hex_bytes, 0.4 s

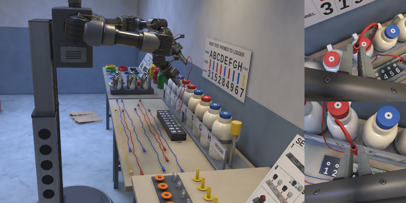R 173 436 1715, 59 75 30, 58 -13 -81, 11. L 221 328 1861, 65 73 -20, -41 12 -91, 11. Base. Camera 1460, 1 31 95, 100 -5 0

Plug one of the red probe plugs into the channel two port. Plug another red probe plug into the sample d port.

72F4959FE81C96BA0FF26891993A587FF910655F1C800800800
